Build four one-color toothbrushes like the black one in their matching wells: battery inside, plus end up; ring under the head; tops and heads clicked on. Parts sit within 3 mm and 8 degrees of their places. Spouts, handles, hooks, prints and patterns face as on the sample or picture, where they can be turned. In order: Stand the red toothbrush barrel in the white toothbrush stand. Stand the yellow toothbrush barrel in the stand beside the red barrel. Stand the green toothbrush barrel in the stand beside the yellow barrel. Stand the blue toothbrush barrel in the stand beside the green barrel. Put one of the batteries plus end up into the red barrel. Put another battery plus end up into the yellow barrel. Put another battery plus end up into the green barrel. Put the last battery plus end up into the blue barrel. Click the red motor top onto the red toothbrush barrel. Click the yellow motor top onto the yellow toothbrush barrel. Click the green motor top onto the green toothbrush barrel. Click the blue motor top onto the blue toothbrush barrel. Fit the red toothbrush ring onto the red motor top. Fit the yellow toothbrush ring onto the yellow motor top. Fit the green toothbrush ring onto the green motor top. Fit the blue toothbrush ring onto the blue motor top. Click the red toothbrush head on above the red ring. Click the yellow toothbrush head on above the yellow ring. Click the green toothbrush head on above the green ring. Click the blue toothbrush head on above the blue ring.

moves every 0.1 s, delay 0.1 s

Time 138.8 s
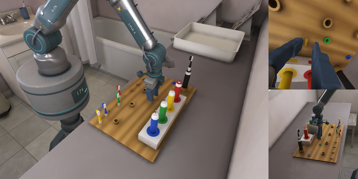C541 R526642403509599512555485582030e459508415

R495507495492500506500
R497503496495500503500
R497500496497500501500
R496500496
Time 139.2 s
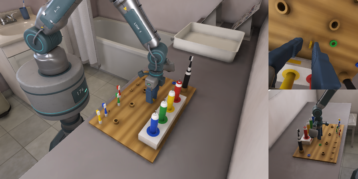C541 R524645400501600501555499583030e461510418

R496499496
R496499496
R496499496
R496498496
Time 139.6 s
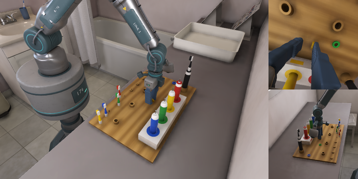C541 R523645399501600500555500583030e461509417

R497494497
R498490499
R499491501
hold
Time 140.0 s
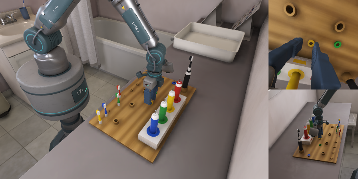C541 R522643397501600500555500583030e460508417

hold
hold
R499499500502500499500
R500499501503500498494
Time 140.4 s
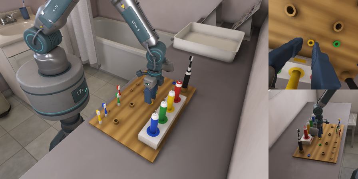C541 R522642398501600500555500583030e460508417

R500500502506500496500
R500501503509500494500
R500501502511500493500
R501500502511500493500
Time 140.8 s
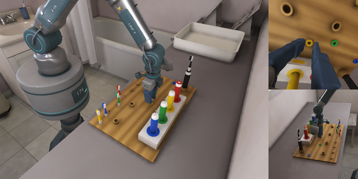C541 R523643398507599510555488583024e458508414

R501499502508500495500
R500499502505500496500
R500499501503500498500
hold
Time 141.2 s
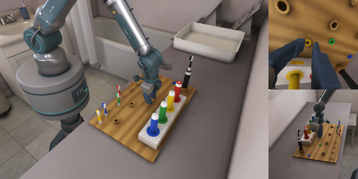C541 R523643399514597520554476581024e457508410

hold
hold
R498505501
R498511502
R498513502
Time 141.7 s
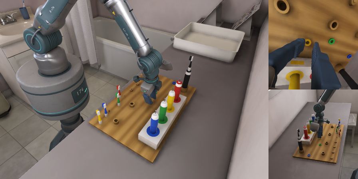C541 R523644399514597520554475581024e457508409

R499509501
R499505500
R499503500
R500502500
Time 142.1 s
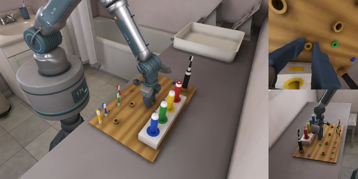C541 R523648399513597520554475581024e460511409

R500503501500500500495
R500504501
hold
R500504501
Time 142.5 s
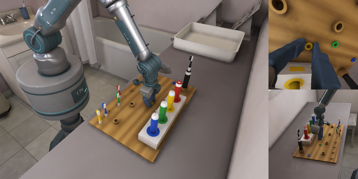C541 R523648399513597520554476581023e460511409

hold
R500503501500500499497
hold
R500503501500500500496
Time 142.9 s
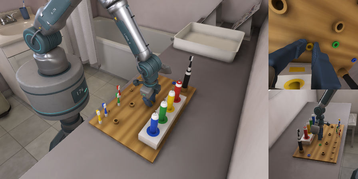C541 R523649399514597520554476581019e460511409

R500503501501500500508
hold
hold
R500502501500500500510
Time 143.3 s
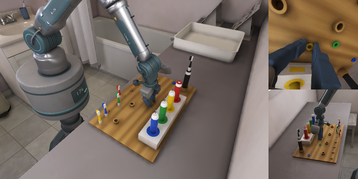C541 R523649399514597520554476581019e460511409

R500500501500498500505
R498499501500492500500
R497498501501485500500
R498499502501483500500
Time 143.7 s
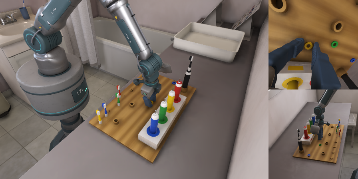C541 R523648399512597520551477583024e460511409

R499500502501486500500
R498502501500492500500
R499503501500497499494
R499504501
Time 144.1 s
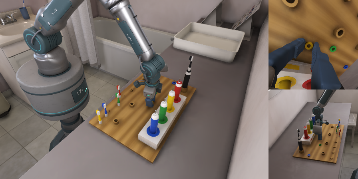C541 R523648399508597522534476591023e461512408

hold
hold
R499502502501500501504
R499501502500498501500
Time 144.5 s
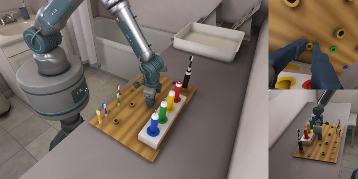C541 R523649399509597522534476591020e461512408

R499498503500493500500
R498497502500487500500
R498498501501486500500
R498501501501487500500
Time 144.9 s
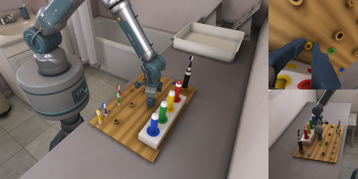C541 R523648400505597523522476595024e461513409

R498502501
R499503501500497500494
R500504502
R500504502
